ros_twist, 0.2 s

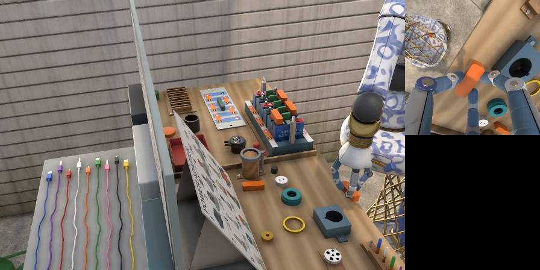R 345 286 62, 7 2 -100, 99 11 7, 27, tips 0 -24 147, 18 11 146, -17 11 146. Base. Camera 857 1107 838, -12 -83 -54, -98 17 -5

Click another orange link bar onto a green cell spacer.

twist: {linear: {x: -0.082, y: -0.195, z: 0.154}, angular: {x: 0.06, y: 0.07, z: -1.31}}
gripper: {position: 0.012}
thumb: {thumb_x: 0.000, thumb_y: 0.000, thumb_z: 0.000}
index: {index_x: 0.000, index_y: 0.000, index_z: 0.000}
middle: {middle_x: 0.000, middle_y: 0.000, middle_z: 0.000}
cmd_vel: {linear: {x: 0.000, y: 0.000}, angular: {z: 0.00}}
